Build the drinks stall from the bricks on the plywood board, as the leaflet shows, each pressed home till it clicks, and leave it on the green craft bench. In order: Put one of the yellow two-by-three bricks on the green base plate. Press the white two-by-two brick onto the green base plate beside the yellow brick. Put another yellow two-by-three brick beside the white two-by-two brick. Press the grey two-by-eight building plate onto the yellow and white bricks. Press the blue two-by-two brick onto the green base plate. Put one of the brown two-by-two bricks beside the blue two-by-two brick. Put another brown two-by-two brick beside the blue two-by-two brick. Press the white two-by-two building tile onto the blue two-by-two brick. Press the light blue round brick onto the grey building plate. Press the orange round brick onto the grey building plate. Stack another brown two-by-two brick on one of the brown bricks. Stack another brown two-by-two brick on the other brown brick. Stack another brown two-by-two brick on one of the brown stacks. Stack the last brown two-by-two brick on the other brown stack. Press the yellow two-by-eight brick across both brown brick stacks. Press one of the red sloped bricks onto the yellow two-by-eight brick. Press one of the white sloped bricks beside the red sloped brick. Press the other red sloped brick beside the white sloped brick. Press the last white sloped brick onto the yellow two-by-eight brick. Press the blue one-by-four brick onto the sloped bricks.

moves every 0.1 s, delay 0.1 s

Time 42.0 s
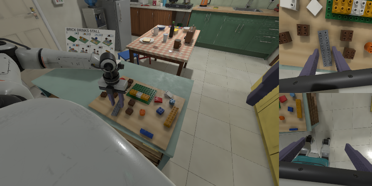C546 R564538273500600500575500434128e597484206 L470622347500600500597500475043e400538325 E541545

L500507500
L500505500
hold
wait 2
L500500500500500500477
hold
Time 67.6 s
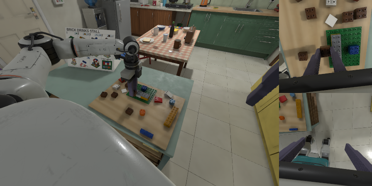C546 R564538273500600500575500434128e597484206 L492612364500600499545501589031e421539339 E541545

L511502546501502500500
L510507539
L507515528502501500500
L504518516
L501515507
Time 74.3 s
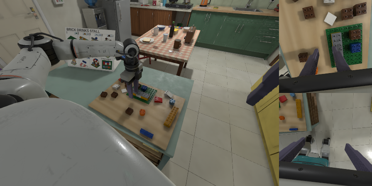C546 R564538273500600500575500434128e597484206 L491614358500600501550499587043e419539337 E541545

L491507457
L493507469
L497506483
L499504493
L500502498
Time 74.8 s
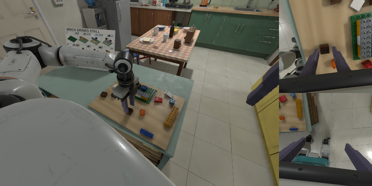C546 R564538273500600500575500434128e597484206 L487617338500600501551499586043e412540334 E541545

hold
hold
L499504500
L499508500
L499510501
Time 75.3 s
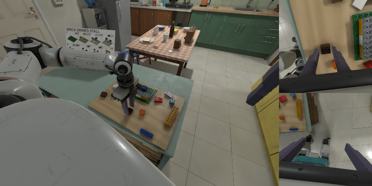C546 R564538273500600500575500434128e597484206 L486619337500600500552500586043e412540334 E541545

L500511500
L500509500
L500506500
hold
hold
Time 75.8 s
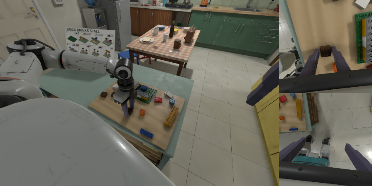C546 R564538273500600500575500434128e597484206 L486623337500600500552500586043e412542334 E541545

hold
L500500500500500500477
hold
hold
hold
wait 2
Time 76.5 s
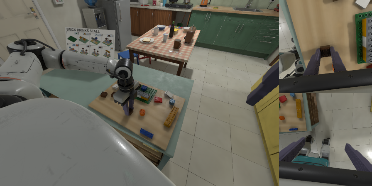C546 R564538273500600500575500434128e597484206 L486623337500600500552500586031e413542334 E541545

L501498501
L501496501
L505490505
L510483513
L517480522e516494509
L524480529500499500500e526492513
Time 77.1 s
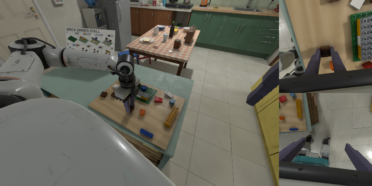C546 R564538273500600500575500434128e597484206 L489619340500600500552500586031e414541335 E541545

L529484534e532495514
L531490537501499500500
L531496537501498500500
L531499538
L530501537501499499500
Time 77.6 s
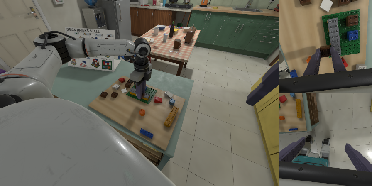C546 R564538273500600500575500434128e597484206 L504612358500600499550501587031e431539342 E541545

L529503535501499499500
L524508529
L517515521502499500500
L509517513
L503515505
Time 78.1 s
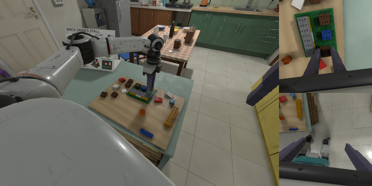C546 R564538273500600500575500434128e597484206 L518616376500600500548501588031e451542344 E541545

L501509502
L500504500
hold
hold
hold
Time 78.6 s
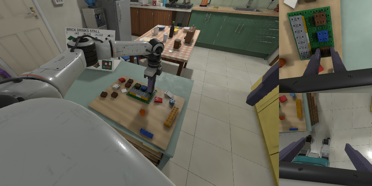C546 R564538273500600500575500434128e597484206 L518619376500600501548500588031e451543344 E541545

L500504499
L500506499
hold
L501501501
L500501501
L499502500
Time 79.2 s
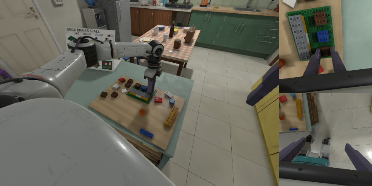C546 R564538273500600500575500434128e597484206 L518621376500600500548500588031e451544344 E541545

L499504500
L500507500
L500510500
L500512500499500500500
L499510499
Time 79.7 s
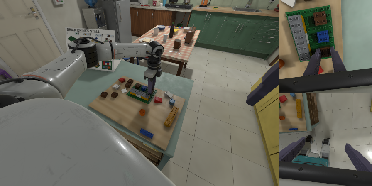C546 R564538273500600500575500434128e597484206 L519622377500600501548499588031e451544345 E541545

hold
L499506499
L499502499
L500501499
hold
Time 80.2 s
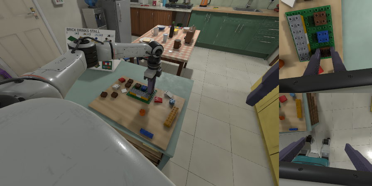C546 R564538273500600500575500434128e597484206 L518621376500600500548500588031e451544344 E541545

hold
L500501500500500500510
hold
hold
hold
hold
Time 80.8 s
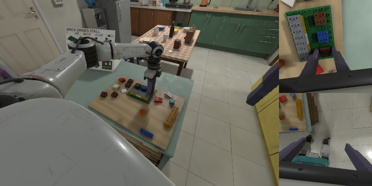C546 R564538273500600500575500434128e597484206 L518622376500600500548500588041e451544344 E541545

hold
L500497500
L500493500
L499487500
L498482500
L492483501500503500500
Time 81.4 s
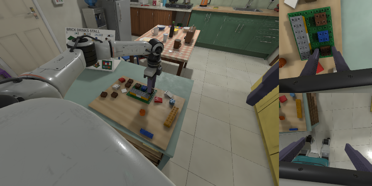C546 R564538273500600500575500434128e597484206 L518617376500600501548499588041e450542344 E541545

L482489501499508500500
L470495502499514500500
L457499504500518500500
L450501504500521501500
L447500504500523501500
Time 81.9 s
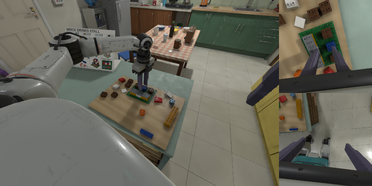C546 R564538273500600500575500434128e597484206 L503614377500600500567499575041e438541343 E541545

L448500504500523500500
L450501504499521500500
L458503503499518501500
L471507502500513501500
L483509501500508501500
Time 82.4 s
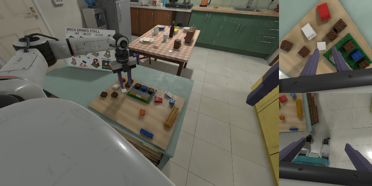C546 R564538273500600500575500434128e597484206 L476615379500600500591499542041e415540335 E541545

L493508501
L498506501
L500503500
hold
hold
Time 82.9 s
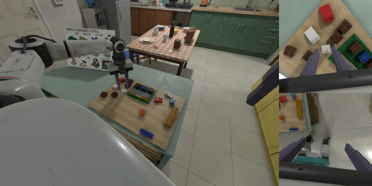C546 R564538273500600500575500434128e597484206 L474618380500600500592500540041e415540335 E541545

L500500500500500500497
hold
L501500500
L501502499
L502504498
L501508498
L501511499e500499500
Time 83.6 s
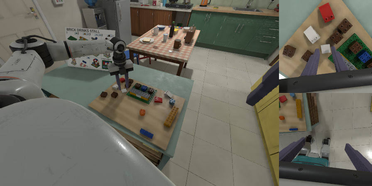C546 R564538273500600500575500434128e597484206 L475618379500600500592500540038e415541335 E541545

L500513500
L500512501
L500509500
L500505500
hold
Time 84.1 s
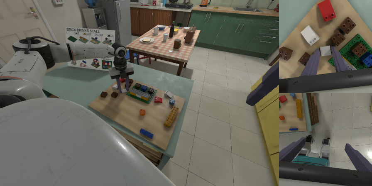C546 R564538273500600500575500434128e597484206 L475624379499600500592500540038e416541336 E541545

hold
hold
L501500500500499499482
hold
L500500500500500500500
hold
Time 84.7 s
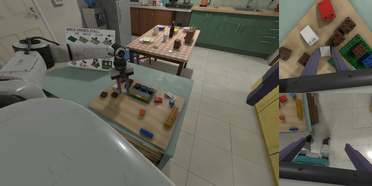C546 R564538273500600500575500434128e597484206 L475625379500600500591500541032e416541336 E541545

hold
hold
L500497500
L500492500
L500485500
L500477500
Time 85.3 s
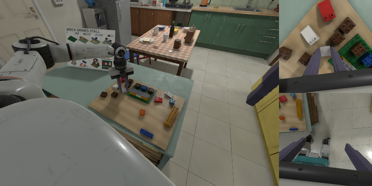C546 R564538273500600500575500434128e597484206 L475623379500600500592500540031e415541335 E541545

L502476500500498500500
L508482501499495500500
L521491501499488501500
L538497503500479501500
L551500505501472500500
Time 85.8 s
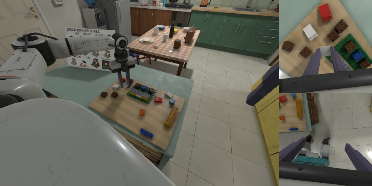C546 R564538273500600500575500434128e597484206 L479614379500600499587500549031e418539337 E541545

L556501505501468500500
L551503504500471500500e545499511
L539505504501478499500e536501507
L524505503501486499500e519502502
L510505501
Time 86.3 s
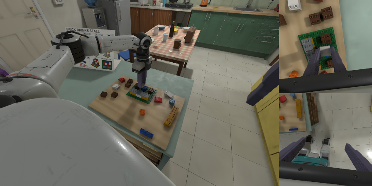C546 R564538273500600500575500434128e597484206 L505615382499600499553501585031e441541344 E541545

L502503500
hold
L499500500500500500500
hold
hold
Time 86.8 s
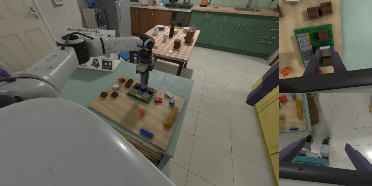C546 R564538273500600500575500434128e597484206 L508616382500600500548500588031e444541344 E541545

L501503499
L501506499
L501505500
L501502501
L500501501
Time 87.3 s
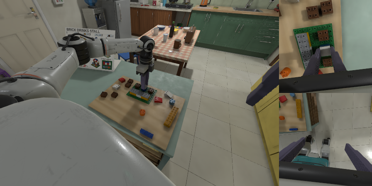C546 R564538273500600500575500434128e597484206 L508618382500600500548500588031e444542344 E541545

L499501500
L499504500
L500507500
L500509500
L500511500
L500509500
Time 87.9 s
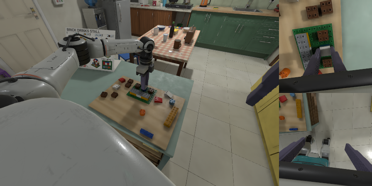C546 R564538273500600500575500434128e597484206 L508619382500600500548500588031e444542344 E541545

hold
L500505500
L500502500
L500501500
hold
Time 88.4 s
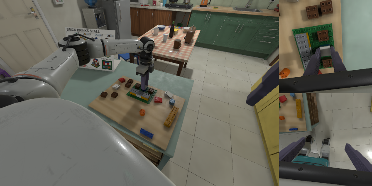C546 R564538273500600500575500434128e597484206 L508619382500600500548500588031e444542344 E541545

hold
L500501500500500500512
hold
hold
hold
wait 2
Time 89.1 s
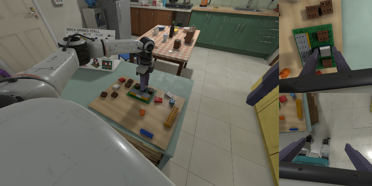C546 R564538273500600500575500434128e597484206 L508619382500600500548500588043e444542344 E541545

L500498500
L500495500
L501491500
L501489499
L507491495500502500500
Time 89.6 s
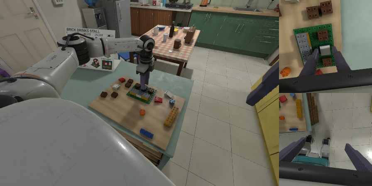C546 R564538273500600500575500434128e597484206 L508616382500600500548500588043e444542344 E541545

L516496489500505500500
L528499481500509500500
L538500473500512500500
L545501468500514500500
L548501467500515500500
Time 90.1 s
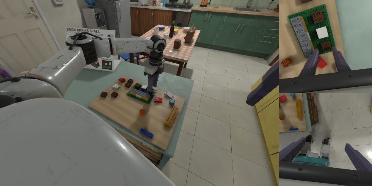C546 R564538273500600500575500434128e597484206 L522614372500600500561500579043e451541345 E541545

L547502468500515500500
L544504469500514500500
L537506474500511500500
L527506482500508500500
L515504490500505499500
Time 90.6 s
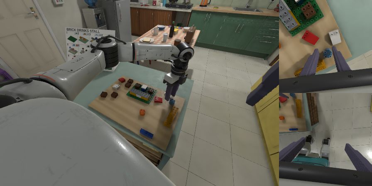C546 R564538273500600500575500434128e597484206 L545616356499600500578500562043e471543342 E541545

L506502495
L501501499
hold
hold
hold
L500504500
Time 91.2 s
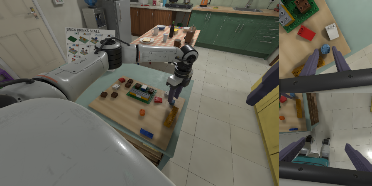C546 R564538273500600500575500434128e597484206 L548617354500600500580500560043e474544341 E541545

L501508500
L500510500
L500511500
L500509500
L500506500
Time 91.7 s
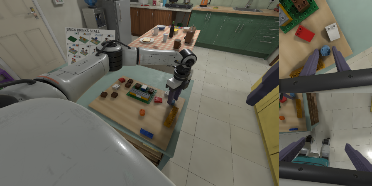C546 R564538273500600500575500434128e597484206 L548622354500600500580500560043e474545341 E541545

hold
L500501500
hold
hold
L500500500500500500477
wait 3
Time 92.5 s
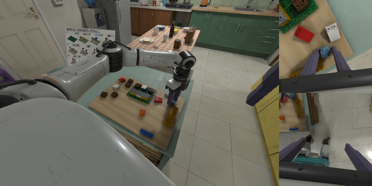C546 R564538273500600500575500434128e597484206 L548623354500600500580500560043e475546341 E541545

hold
hold
L500497500
L499491500
L492482503500499500500
L481473507500496500500
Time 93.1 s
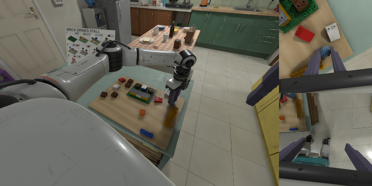C546 R564538273500600500575500434128e597484206 L547620354500600500580500560031e473544341 E541545

L467472511499493500500
L455478515499490501500
L448487517499489501500e454489506
L445494518500488501500
L444499518500488501500
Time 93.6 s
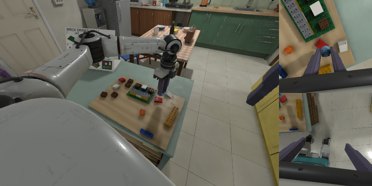C546 R564537273500600500575500434128e597484206 L526608362500600500569499572031e449538345 E541545

L444502519499488500500
L446504518499488500500
L449505517500489501500
L457506514500491501500
L469506510500493501500
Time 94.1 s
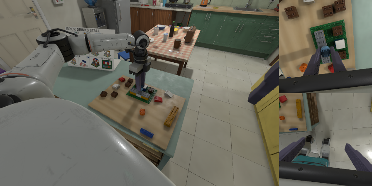C546 R564537273500600500575500434128e597483206 L497610371500600500552500586031e426538340 E541545

L482505506500496500500
L493503503
hold
L500501500500500501500
hold
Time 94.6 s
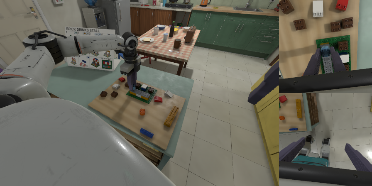C546 R564537273500600500575500434128e597483206 L490611374500600500548500588031e423539339 E541545

L500500500
hold
L500501500
L500504499500499500500
L500505499
L501503501
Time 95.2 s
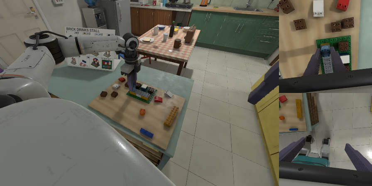C546 R564537273500600500575500434128e596483206 L490613373500600500547500588031e423539339 E541545

hold
L499500500
L499502500
L500505500
L500508500
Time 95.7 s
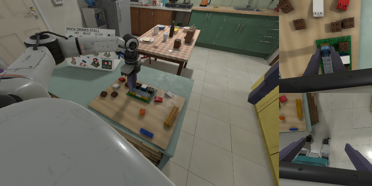C546 R564537273500600500575500434128e597483206 L490613374500600500547500588031e423539339 E541545

L500511500
L500511500
hold
L500507500
L500503500
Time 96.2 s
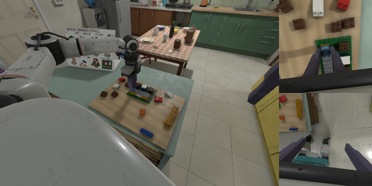C545 R564537273500600500575500434128e597483207 L490614374500600500547500588031e424540340 E541545

L500501500
L500500500
hold
hold
L500500500500500500512
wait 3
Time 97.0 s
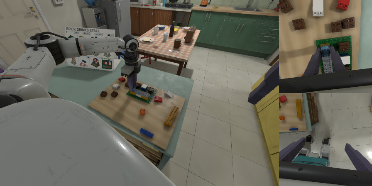C546 R564537273500600500575500434128e596483206 L490614374500600500547500588031e423539339 E541545

hold
hold
L500498500
L500494500
L500489500
L500485500
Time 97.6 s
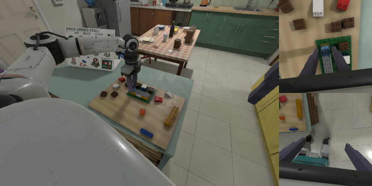C546 R564537273500600500575500434128e596483206 L490613374500600500547500588043e423539339 E541545

L501486497
L503493492500499500500
L507498482500497500500
L512501469500494500500
L516504458499492500500
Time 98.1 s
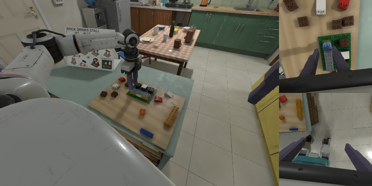C546 R564537273500600500575500434128e597483206 L491608370500600501545500589043e423538339 E541545

L518507451499491500500
L519510449500491500500
L519512450500492500500e513502505
L516513458499493500500
L511511471499494500500
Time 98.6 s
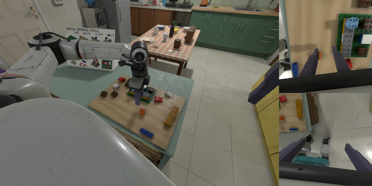C546 R564536273500600500575500434128e596483206 L501612344500600501530499595043e426539340 E541545

L506509483
L502506493499499499500
L501504498
hold
hold
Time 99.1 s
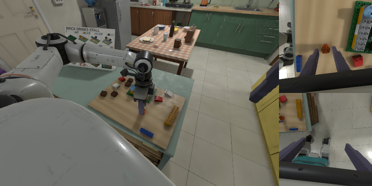C546 R564536273500600500575500434128e596483206 L504615336500600500525500597043e430540341 E541545

hold
Re502494500 L499503500e501496500
L499507500
L500510500
L500512500
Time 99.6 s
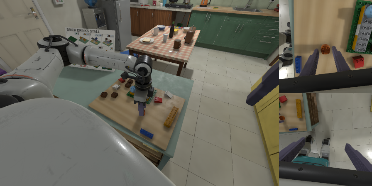C546 R564538273500600500575500434128e597484206 L504620336500600500525500597043e430541341 E541545

L501509501
L500506500
hold
hold
hold
L500500500500500500478
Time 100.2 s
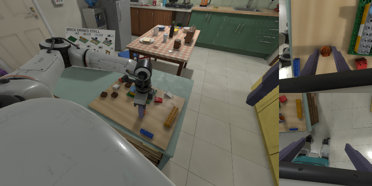C546 R564538273500600500575500434128e597484206 L504623336500600500525500597043e430543341 E541545

hold
hold
hold
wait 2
L500497501
L500492501
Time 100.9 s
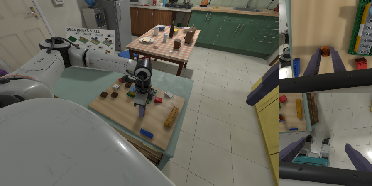C546 R564538273500600500575500434128e597484206 L504623336500600500525500597031e430543341 E541545

L501483507500502500500
L503474516500504500500
L504474527500507501500
L505481537500509501500
L505491543500510500500
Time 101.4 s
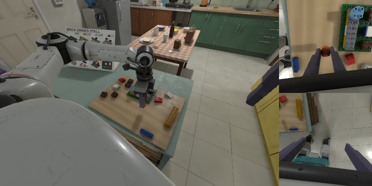C546 R564538273500600500575500434128e597484206 L505612345500600500533500595031e430540342 E541545

L505498544501510499500
L504503537501509500500
L503505526501507500500
L502504515
L501502507501501500500
